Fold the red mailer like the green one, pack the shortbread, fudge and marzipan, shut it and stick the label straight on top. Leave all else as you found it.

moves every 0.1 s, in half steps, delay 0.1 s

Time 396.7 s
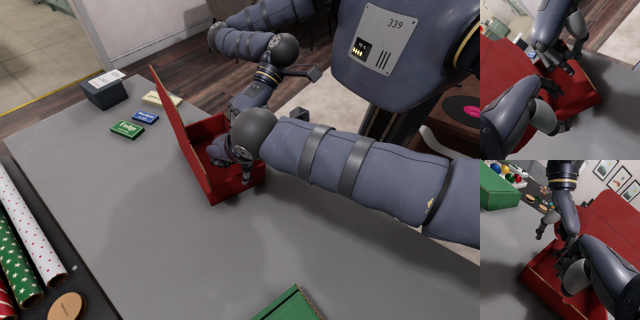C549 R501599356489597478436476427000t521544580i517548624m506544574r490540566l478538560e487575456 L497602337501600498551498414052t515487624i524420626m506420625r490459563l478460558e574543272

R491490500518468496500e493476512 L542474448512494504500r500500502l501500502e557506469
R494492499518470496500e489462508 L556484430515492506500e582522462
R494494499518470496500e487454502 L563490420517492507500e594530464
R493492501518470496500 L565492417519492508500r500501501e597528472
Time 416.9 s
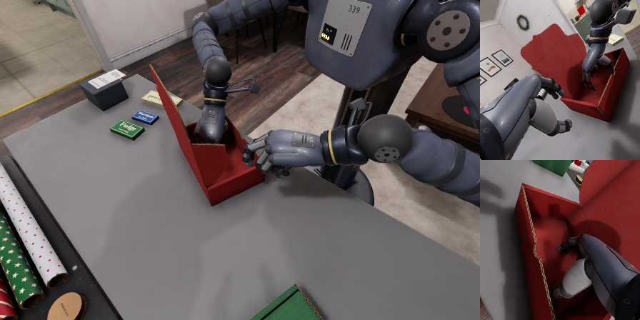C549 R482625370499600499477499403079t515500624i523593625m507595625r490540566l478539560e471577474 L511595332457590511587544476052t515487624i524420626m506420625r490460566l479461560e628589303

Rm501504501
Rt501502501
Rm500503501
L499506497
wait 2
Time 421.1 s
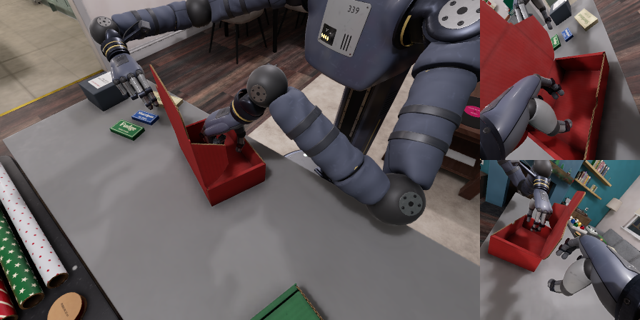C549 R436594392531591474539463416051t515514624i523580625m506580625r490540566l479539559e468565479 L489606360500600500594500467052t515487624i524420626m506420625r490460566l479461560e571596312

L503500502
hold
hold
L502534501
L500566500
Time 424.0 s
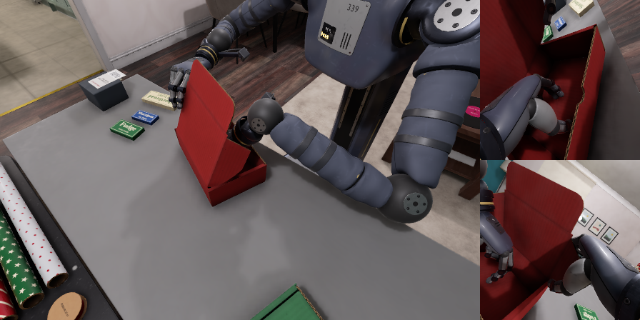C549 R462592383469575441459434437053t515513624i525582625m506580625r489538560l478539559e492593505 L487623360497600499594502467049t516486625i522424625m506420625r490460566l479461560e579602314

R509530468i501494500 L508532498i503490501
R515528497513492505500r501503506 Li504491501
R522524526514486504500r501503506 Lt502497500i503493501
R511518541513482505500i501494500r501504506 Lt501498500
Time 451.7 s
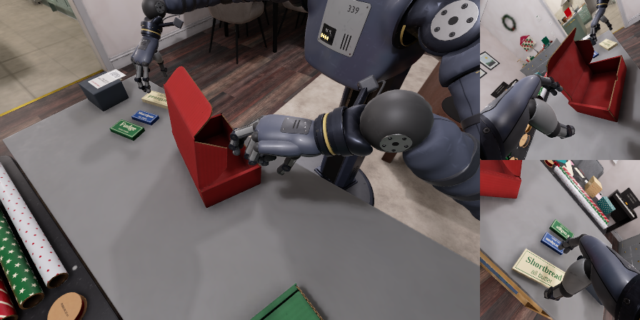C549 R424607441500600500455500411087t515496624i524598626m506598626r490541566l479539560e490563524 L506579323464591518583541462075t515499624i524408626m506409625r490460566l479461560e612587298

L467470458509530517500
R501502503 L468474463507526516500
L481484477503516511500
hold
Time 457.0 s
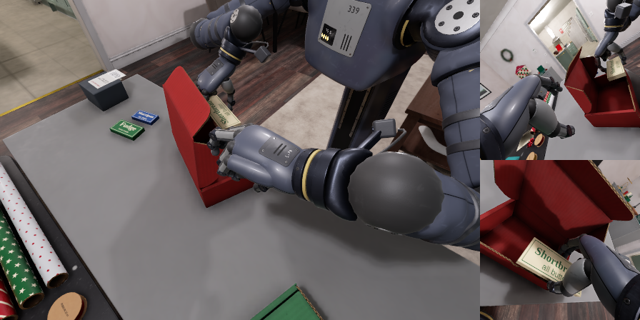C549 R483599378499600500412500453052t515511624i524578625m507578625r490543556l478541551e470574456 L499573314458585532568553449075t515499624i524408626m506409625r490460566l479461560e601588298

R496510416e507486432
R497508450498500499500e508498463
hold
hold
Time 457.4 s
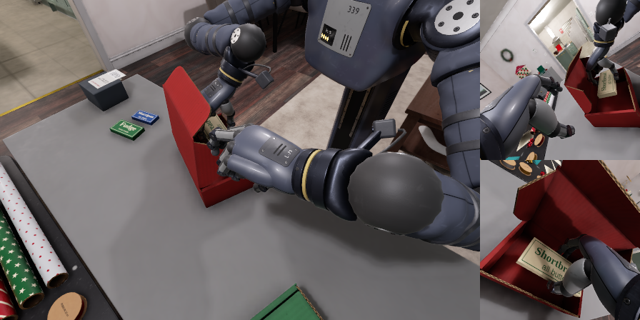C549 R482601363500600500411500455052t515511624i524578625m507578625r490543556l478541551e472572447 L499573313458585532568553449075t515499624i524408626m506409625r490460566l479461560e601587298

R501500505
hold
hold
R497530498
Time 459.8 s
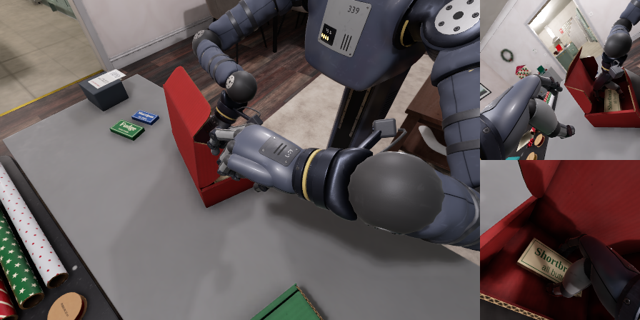C549 R478625361500600500411500455071t515502624i524588626m507588625r490542558l478541552e475582450 L499572314458585532568553449075t515499624i524408626m506409625r490460566l479461560e600588298

Rm500509499l500499503
Rm500501500r500500504l500500503
Rm500497500r500500502l500500502
R502498501m500496500r500500502
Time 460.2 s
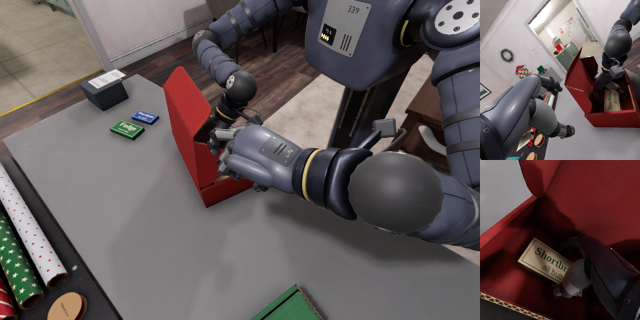C549 R478625361500600500411500455079t515501624i524592625m507597625r490541564l478540557e475582450 L499572314458585532568553449075t515499624i524408626m506409625r490460566l479461560e600588298

R505486503m499496500
R507468504m500497501r500500501l501500501
R510442506r500500501
R517420510
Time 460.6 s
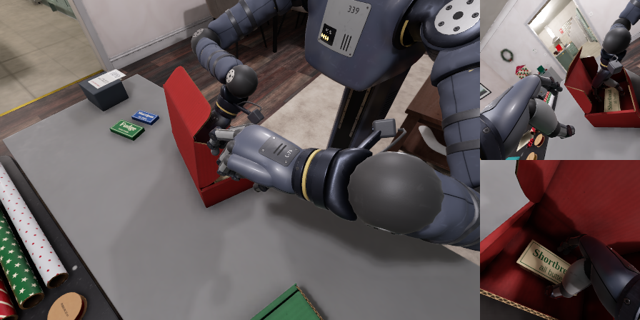C549 R479617362500600500411500455077t515501624i524592625m506593626r490540566l479540559e474579450 L499572314458585532568553449075t515499624i524408626m506409625r490460566l479461560e600588298

R524418526l500499501e486462496
R528426544
R529444573500498500500e481472540
R529466598500492500500e480478574
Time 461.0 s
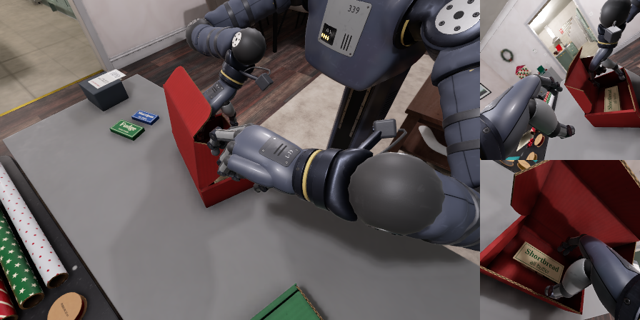C549 R484601371500600499411499455077t515501624i524592625m507592626r490540566l479539560e470572453 L499573314458585532568553449075t515499624i524408626m506409625r490460566l479461560e601588298

R500482611503482499500e483482620
R470492612503474499500e495480655
R449498611501468498500e515474678
R442500612501464498500e536466688
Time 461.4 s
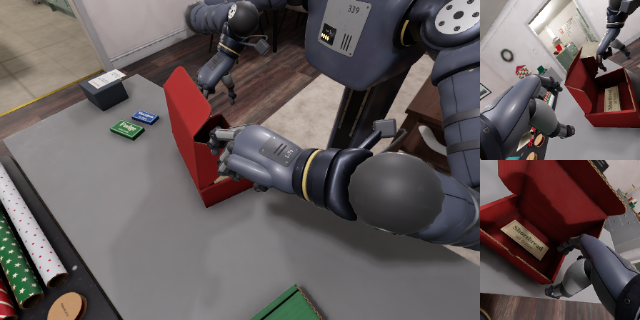C549 R479598395500600500421500439077t515501624i524592625m507592626r490540566l479539560e470567485 L499573314458585532568553449075t515499624i524408626m506409625r490460566l479461560e601588298

R437500604500464500500e555460668
R431498591500466500500
R419500568500472500500
R407502541500478500500
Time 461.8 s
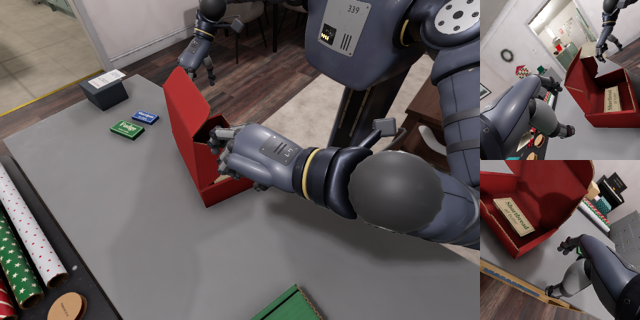C549 R463598415500600500438500421077t515501624i524592625m507592626r490540566l479539560e482558516 L499572314458585532568553449075t515499624i524408626m506409625r490460566l479461560e600588298

R396506511500482500500
R385506486499486502500
R381506470499490502500
R379508464500492500500
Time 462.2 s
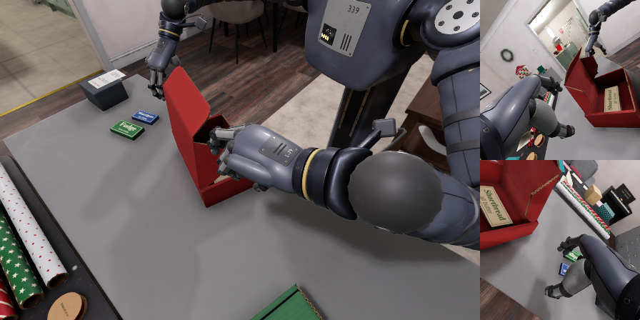C549 R438599413500600500447500415077t515501624i524592625m507592626r490540566l479539560e479559511 L499572314458585532568553449075t515499624i524408626m506409625r490460566l479461560e601588298

R376510462502492501500e448514398
R376516462501492503500
R388530465
R413546470499496502500
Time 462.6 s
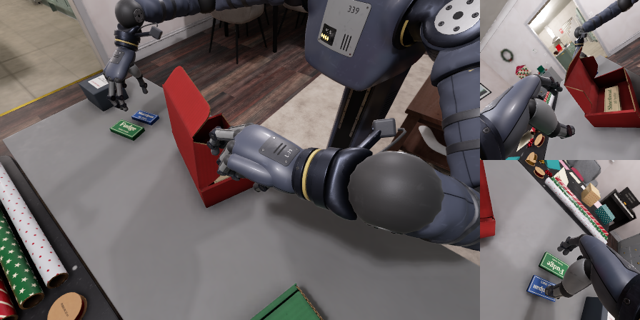C549 R411603405501600500452500412077t515501624i524592625m507592626r490540566l479539560e471562493 L499573314458585532568553449075t515499624i524408626m506409625r490460566l479461560e600588298

R453534484501498503500
R489512496
R504500500
hold
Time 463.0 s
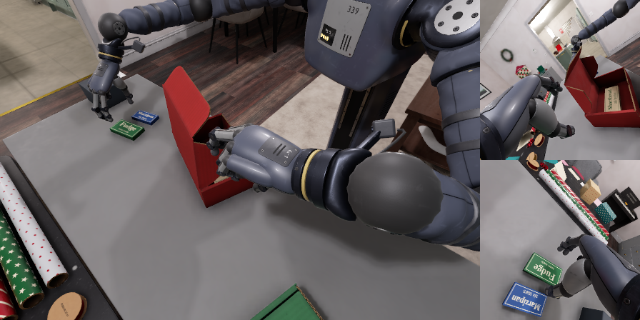C549 R404607403500600500453500412077t515501624i524592625m507592626r490540566l479539560e469564486 L499572314458585532568553449075t515499624i524408626m506409625r490460566l479461560e600588298

hold
hold
R502530497t500505500i500495500m500495500
R500558493
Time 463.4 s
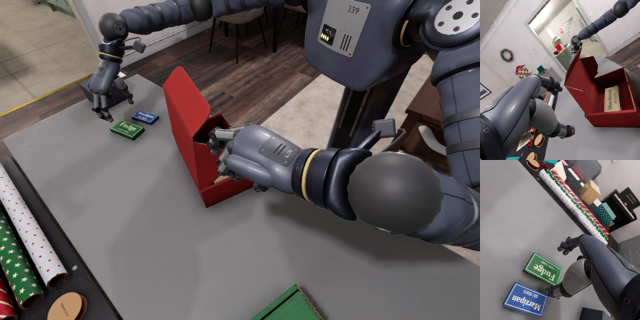C549 R404609403500600500453500412075t515501624i524591625m507591626r490540566l479539560e469565486 L499572314458585532568553449075t515499624i524408626m506409625r490460566l479461560e600588298

R499568495500498500500t500505500i500495500m500495500
R500558496t500505500i500495500m500495500
R503548499t500505500i500495500m500495500
R504540500t500505500i500495500m500495500
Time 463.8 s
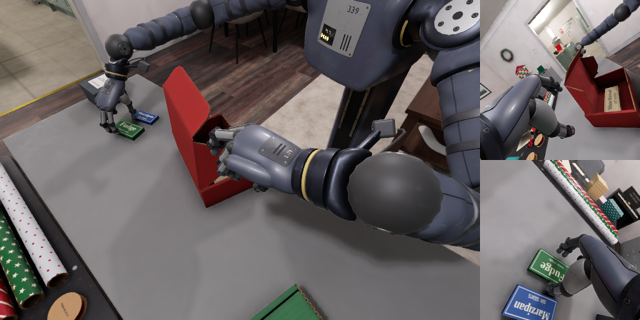C549 R403622401500600500453500411061t515508624i524584625m506584626r490540566l479539560e470570483 L499573314458585532568553449075t515499624i524408626m506409625r490460566l479461560e600588298

R503522502t500505500i500495500m500494500
R503508502t500505500i500495500m500494500
Rt500504500i500495500m500494500
Rt500499500i500495500m500499500
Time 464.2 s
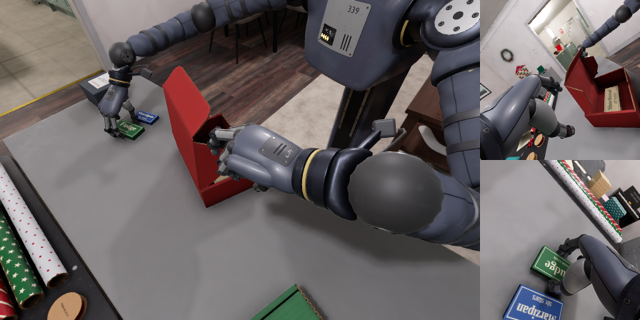C549 R403625401500600500453500411051t515512624i524578626m507578626r490540566l479539560e471572482 L499572314458585532568553449075t515499624i524408626m506409625r490460566l479461560e600588298

Rt500506500i499498500m500497499l500500499
Rt501513499i499496499m500495498r500500497l501500498
Rt501520498i499494499m500492498l501500497
Ri500493499r500500497
Rt501518497i499490499m499490498r500500497l501500497
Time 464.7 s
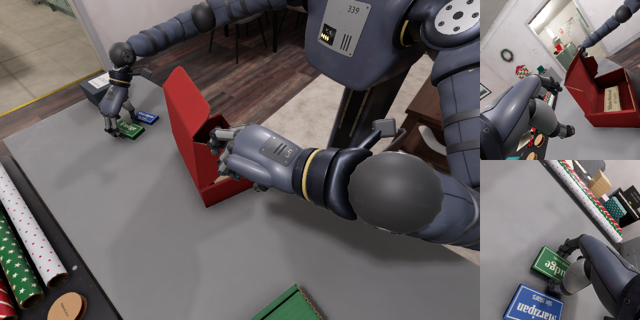C549 R403625401500600500453500412048t515515625i524578625m507578625r490540563l479539557e471572482 L499572314458585532568553449075t515499624i524408626m506409625r490460566l479461560e600588298

Rr500500497
R503496502r500500497l501501498
R503476502r500500497l500500498
R503452502e489478480
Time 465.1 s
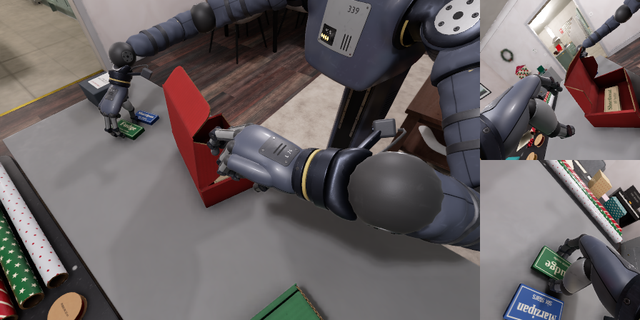C549 R403623401500600500453500412047t515515624i523577625m506577625r491540560l480539554e470571483 L499573314458585532568553449075t515499624i524408626m506409625r490460566l479461560e600588298

R506424501r500501497l500500498e487466483
R510406503e487462486
R529412510500502500500
R553434517t500517497r499501499l500501499
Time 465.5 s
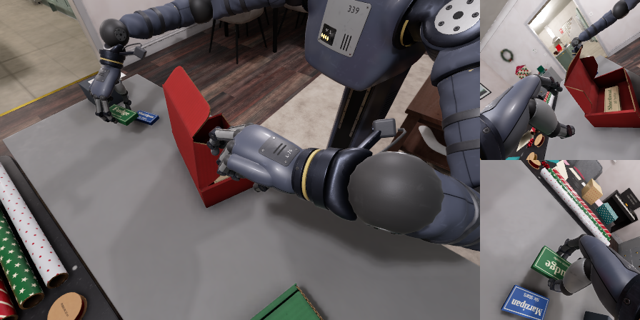C549 R406606402499600500453500412046t515515624i523577625m506576625r491541557l479539552e469563487 L499573314458585532568553449075t515499624i524408626m506409625r490460566l479461560e601588298

R585460529500504500500
R611480537500508500500
R626492541499508497500r500501499l500501500
R631494542499508497500
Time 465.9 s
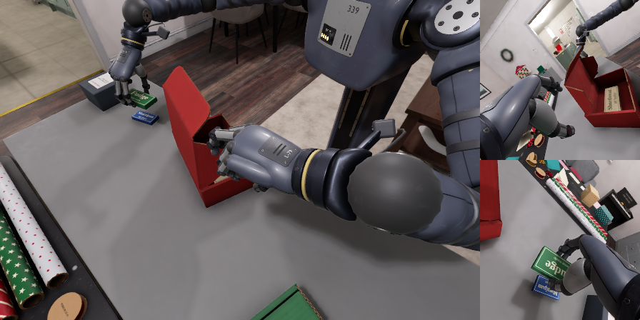C549 R428599409499600500449500414046t515515624i523577625m506576625r490542556l479540551e475561505 L499572314458585532568553449075t515499624i524408626m506409625r490460566l479461560e600588298

R629496541500508500500e531486558
R627496537500508500500
R618496520499510497500
R607498500501514498500
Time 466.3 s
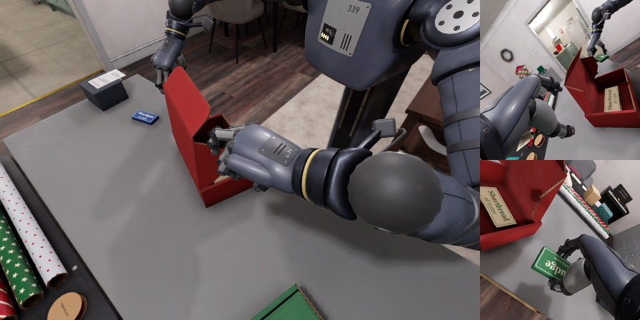C549 R455598416499600499443499418046t515515624i523576625m506576625r490542556l478541551e484557518 L499572314458585532568553449075t515499624i524408626m506409625r490460566l479461560e600588298

R592502470501522498500
R580504442501528498500
R571504418501534498500e431544365
R562502402501536498500e435542330
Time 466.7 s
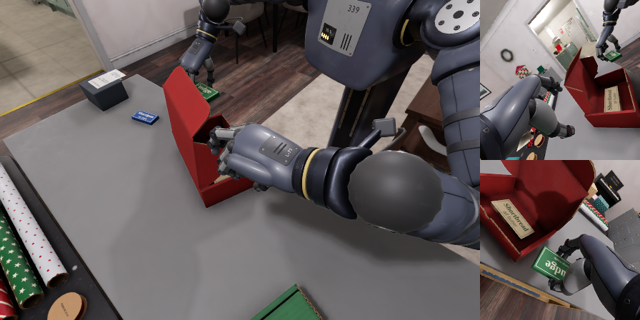C549 R473598405500600500427500431046t515515624i523576625m506576625r490542556l478541551e475563502 L499572314458585532568553449075t515499624i524408626m506409625r490460566l479461560e600588298

R556502396500536500500e452536319
R553504397500536500500
R538506399500528500500
R521508401500516500500
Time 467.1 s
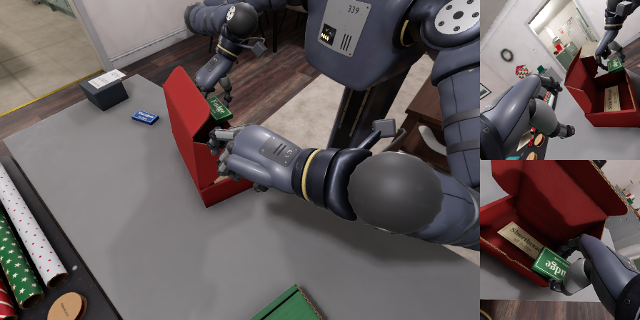C549 R483599382500600500412500452046t515515624i523576625m506576625r490542556l478541551e468570464 L499573314458585532568553449075t515499624i524408626m506409625r490460566l479461560e601588298

R504512403500508500500
R494512411e513496422
R496508447
R500502484
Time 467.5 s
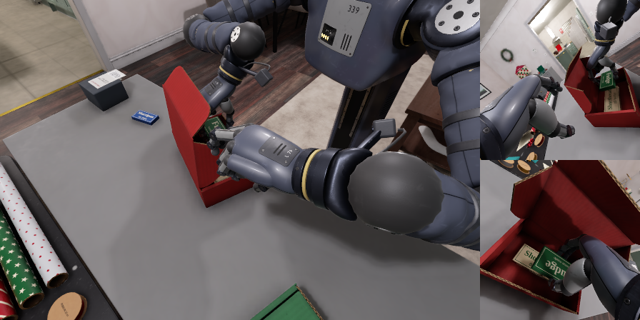C549 R482601364500600501411500455046t515515624i523576625m506576625r490542556l478541551e471570447 L499573313458585532568553449075t515499624i524408626m506409625r490460566l479461560e601587298

hold
hold
R493534496
R484568491
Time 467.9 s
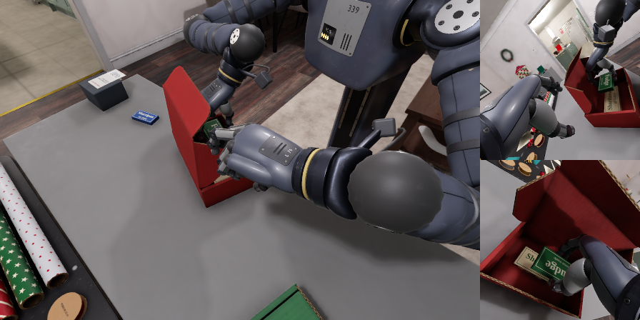C549 R482604363500600500411500455046t515515624i523576625m506576625r490542556l478541551e471571447 L499572314458585532568553449075t515499624i524408626m506409625r490460566l479461560e601588298

R483574493
R485564494
R493550496
R500538500e504512500
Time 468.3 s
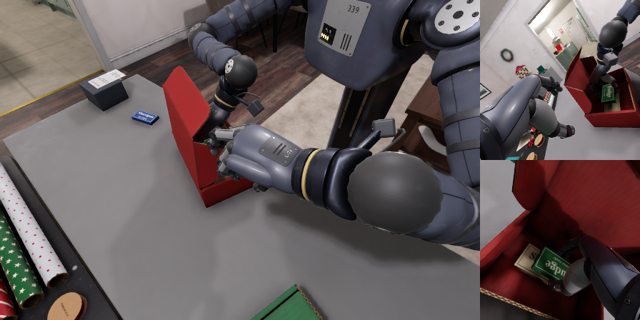C549 R478618361500600500411500455046t515515624i523576625m506576625r490542556l478541551e473578450 L499572314458585532568553449075t515499624i524408626m506409625r490460566l479461560e601588298

R502520501
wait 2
R503502502t500513498i500494499m500494499l500501500
Rt500504500i500498500m500498500l500501500
Rt500499500i500501500m500501500l500499500
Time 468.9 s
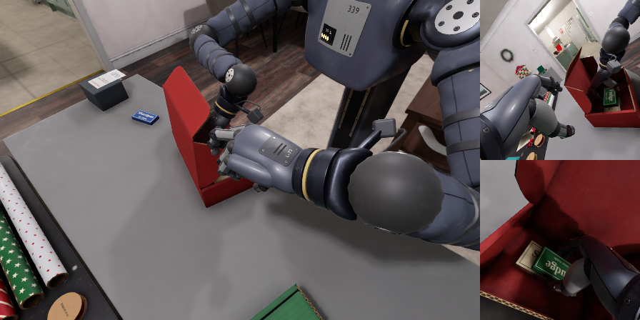C549 R478621361500600500411500455049t515513624i523578626m506578626r490542556l478541551e473578450 L499572314458585532568553449075t515499624i524408626m506409625r490460566l479461560e600588298

Rt500498500i500502500m500502500l500499500
Rt500497500i500503500m500503500
Rt500496500i500504500m500504500
Rt500491500i500510500m500510500r500500503l500500503
Rt500493500r500499504l501499503
Rr500498507l501499506
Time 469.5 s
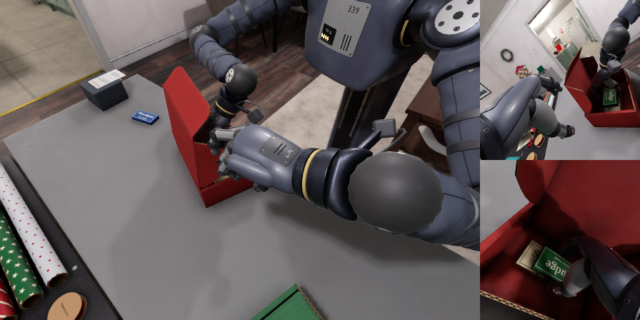C549 R478621361500600500411500455067t514506624i523587626m506587626r490542559l478540553e473578450 L499572314458585532568553449075t515499624i524408626m506409625r490460566l479461560e600588298

hold
Rr500500504l501499504
Rr500500502l500500502
R502498501r500500502
R503486502l500500501
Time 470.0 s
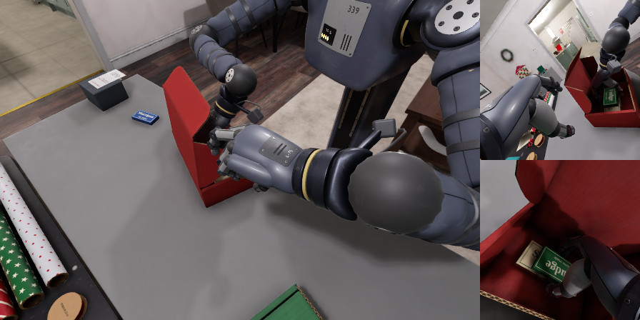C549 R478621361500600500411500455070t514504624i523589626m506589626r490541564l479539559e473578450 L499572314458585532568553449075t515499624i524408626m506409625r490460566l479461560e600588298

R507468504r500500501
R514444508
R520426514
R529430538e488468505
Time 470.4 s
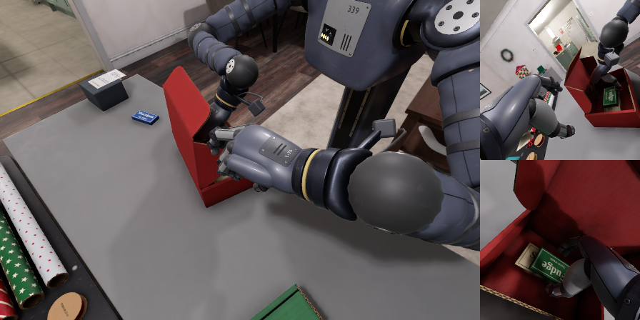C549 R480611362500600500411500455070t514504624i523589626m506589626r490540566l478539560e472574449 L499573314458585532568553449075t515499624i524408626m506409625r490460566l479461560e600588298

R534444564
R529460586500496500500
R514474603500490500500e482472591
R485488609503480499500e482460638
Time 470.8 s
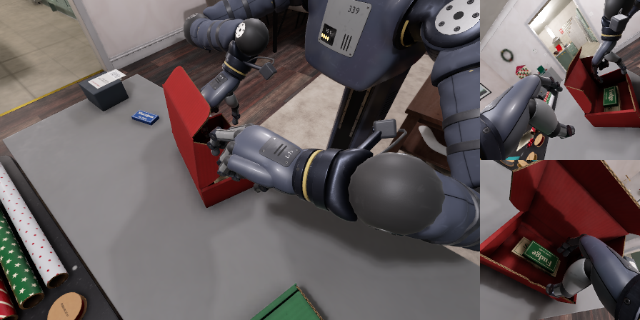C549 R486600377500600499412499453070t514504624i523589626m506589626r490540566l478539560e468569461 L499573314458585532568553449075t515499624i524408626m506409625r490460566l479461560e600588298

R459496610503470499500e501462669
R444498611501464498500e528478686
R440498611500464500500
R434500601500466500500
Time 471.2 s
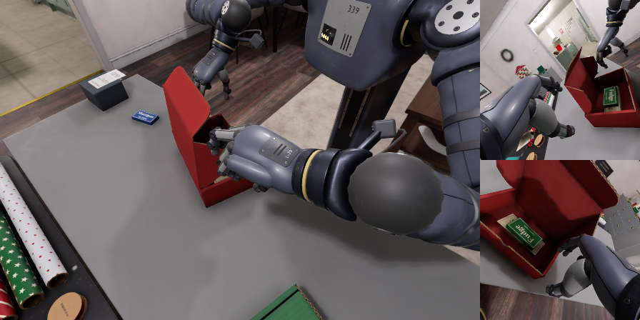C549 R476598401500600500425500434070t514504624i523589626m506589626r490540566l478539560e474562500 L499573314458585532568553449075t515499624i524408626m506409625r490460566l479461560e600588298

R428500588500468500500
R415502566500472500500
R402504545500476500500
R389508523500480500500
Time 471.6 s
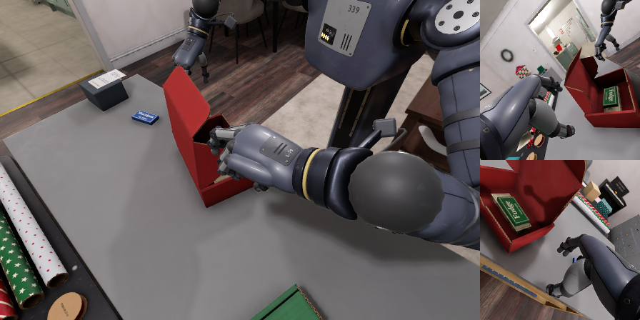C549 R459598418500600500442500418070t514504624i523589626m506589626r490540566l478539560e485555520 L499572314458585532568553449075t515499624i524408626m506409625r490460566l479461560e601588298

R380508507500484500500
R375512496499486502500
R375518492499486502500
R388532493501490503500e455522423
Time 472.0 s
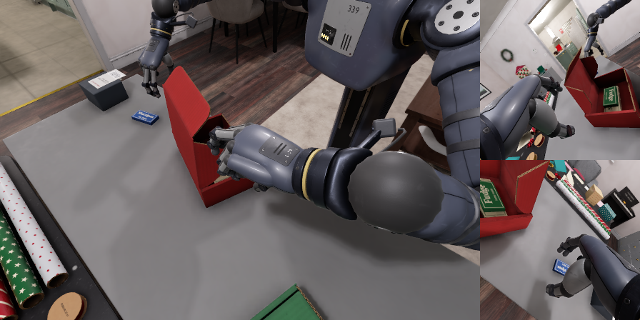C549 R431600419501600500452500412070t514504624i523589626m506589626r490540566l478539560e479558512 L499572314458585532568553449075t515499624i524408626m506409625r490460566l479461560e601588298

R410544496501494503500
R450532499
R488514500
hold
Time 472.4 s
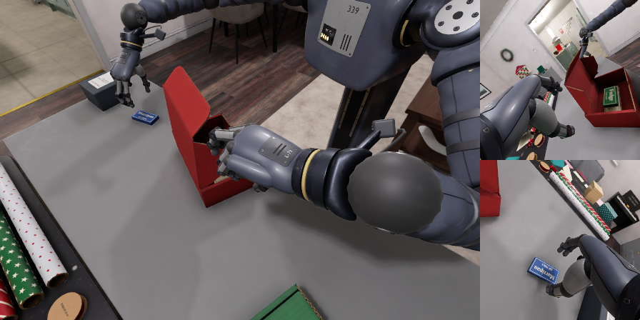C549 R415607418500600500456500410070t514504624i523589626m506589626r490540566l478539560e476561505 L498573314458585532568553449075t515499624i524408626m506409625r490460566l479461560e601588298

hold
hold
hold
R501532498500502500500t501505500i500496500m500495500
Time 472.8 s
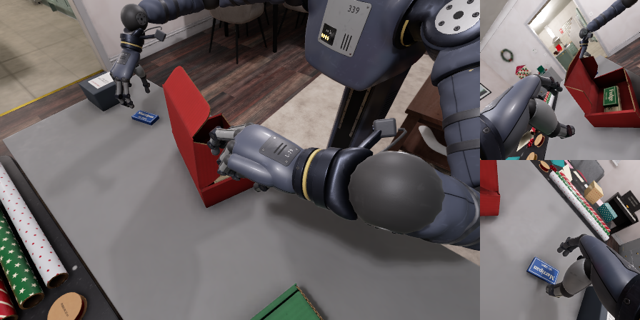C549 R415607418500600500456500410070t514504624i523589626m506589626r490540566l478539560e476561505 L499572314458585532568553449075t515499624i524408626m506409625r490460566l479461560e600588298

R500560496
R500566496500502500500t500505500i500496500m500495500
R499558497t500505500i500496500m500495500
R502550501t500505500i500495500m500495500
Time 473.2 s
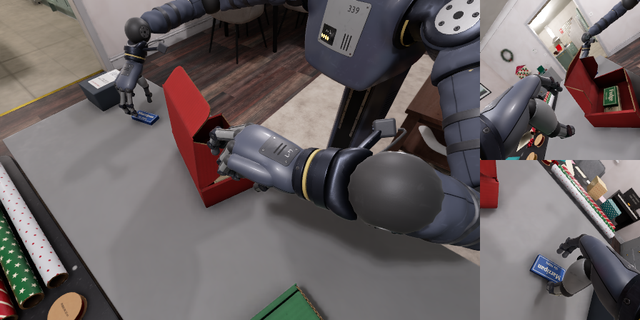C549 R414618417500600500455500411060t515509624i523585625m506584626r490540566l478539560e476566503 L499573314458585532568553449075t515499624i524408626m506409625r490460566l479461560e600588298

R503540502t500504500i500495500m500495500
R504522500t500504500i500495500m500495500
R502508501t500504500i500495500m500495500
Rt500504500i500495500m500495500
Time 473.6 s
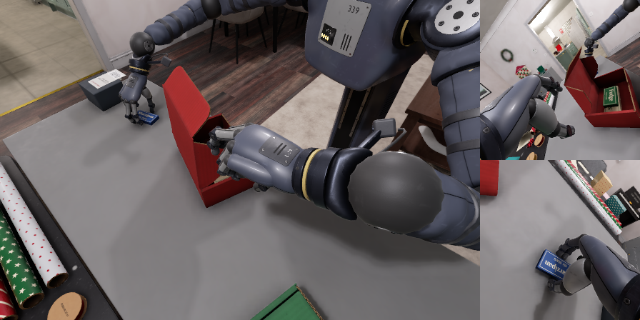C549 R414625417500600500455500411048t515514624i523578626m506577626r490540566l478539560e476568502 L499572314458585532568553449075t515499624i524408626m506409625r490460566l479461560e600588298

R503500502t500504500i500495500m500495500
Rt500504500i500495500m500494500
Rt500499500i500495500m500499500
Rt500501500i500499500m500499500
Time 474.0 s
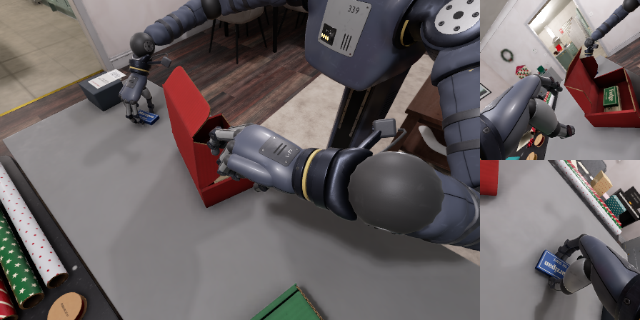C549 R414625417500600500455500411040t515517625i523573626m506573626r490540566l478539560e476568502 L499572314458585532568553449075t515499624i524408626m506409625r490460566l479461560e601588298

Rt500508499i500498499m500496498l500500499
Rt501515498i500495499m500493498r500500497l501500497
Rt501519496i499492498m500491497
Rr500500497l501501497
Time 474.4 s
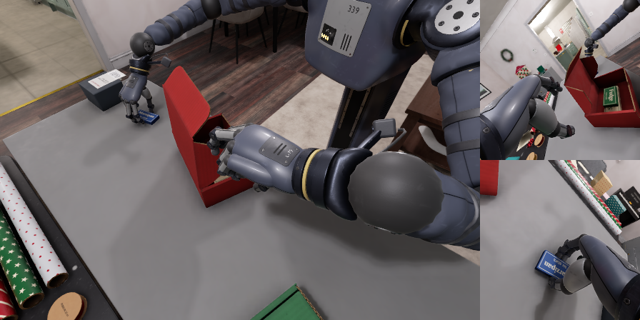C549 R414625417500600500455500411038t515519624i524572625m506572625r490540564l479539558e476568503 L499572314458585532568553449075t515499624i524408626m506409625r490460566l479461560e600588298

Rt501518496i499491498m500490497r500500497l501500498
Rl500500498
Rr500500497l500500498
hold
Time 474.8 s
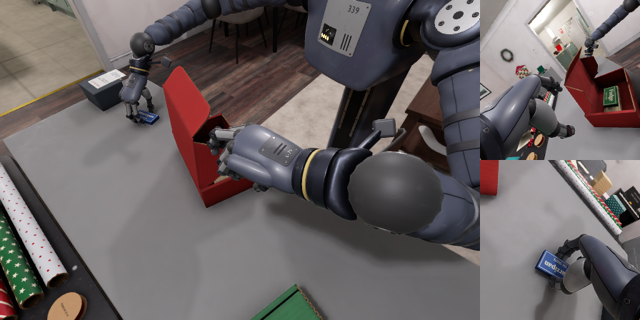C549 R414625417500600500455500411037t515520624i524572625m506572625r490540560l479540554e476568503 L499572314458585532568553449075t515499624i524408626m506409625r490460566l479461560e600588298

Rr500501497l500501498
hold
hold
R503476502r499501498l500501498
R503450502
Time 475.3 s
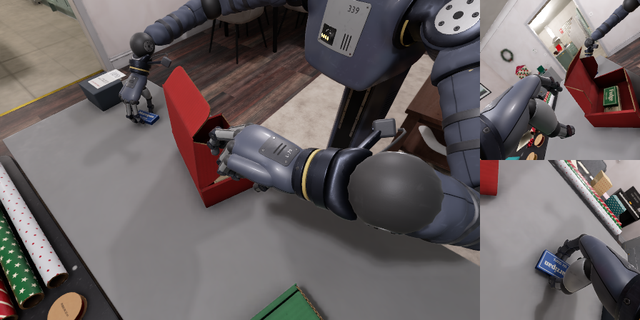C549 R414625417500600500455500411037t515520624i524572625m506572625r490541558l479541552e476567503 L499572314458585532568553449075t515499624i524408626m506409625r490460566l479461560e600588298

R504424500e486474485
R509408501
R527414504500504500500
R554432506500506500500
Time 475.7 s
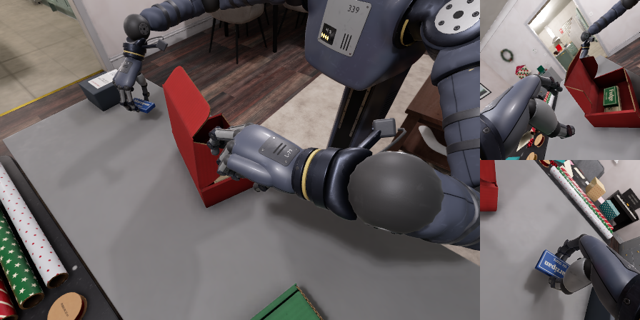C549 R415607417499600500454499411037t515520624i524572625m506572625r490542556l478541551e476560506 L499573314458585532568553449075t515499624i524408626m506409625r490460566l479461560e601588298

R588458507500508500500
R617480510500510500500
R629492513500510500500
R631494509501512498500
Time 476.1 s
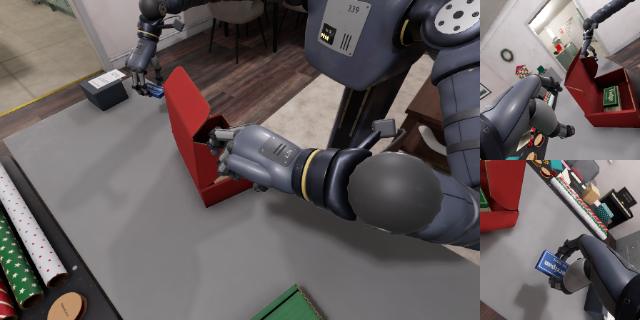C549 R436599419499600500448499414037t515520624i524572625m506572625r490542556l478541551e483556517 L499573314458585532568553449075t515499624i524408626m506409625r490460566l479461560e601588298

R625494496501516498500
R613496480499518497500
R599498458499522497500e461518447
R586500436500528500500e438530404
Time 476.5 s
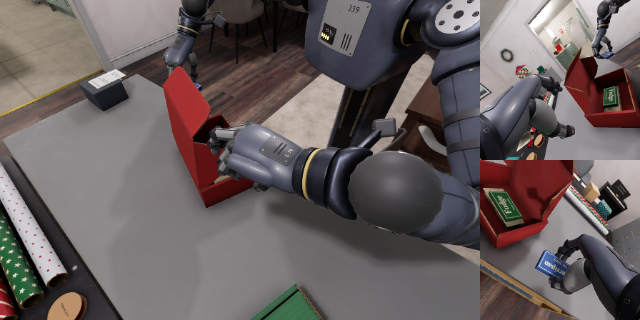C549 R462598416500600500438500422037t515520624i524572625m506572625r490542556l478541551e482557516 L499572314458585532568553449075t515499624i524408626m506409625r490460566l479461560e600588298

R574502413500534500500e425542359
R564504398501536498500e430544327
R557504394501536498500e449536313
R554506395500536500500e472528317
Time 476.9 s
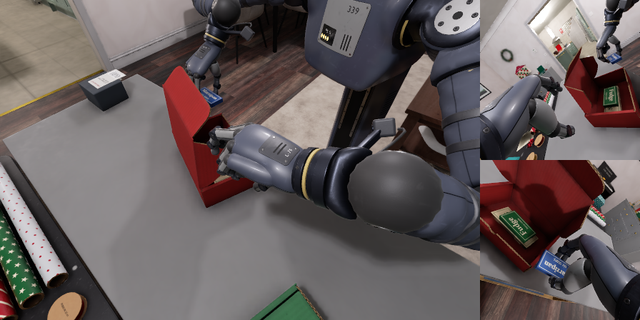C549 R477598397500600500420500440037t515520624i524572625m506572625r490542556l478541551e469565483 L499572314458585532568553449075t515499624i524408626m506409625r490460566l479461560e600588298

R540506396500528500500
R523508397500516500500
R505512401500506500500
R494514411
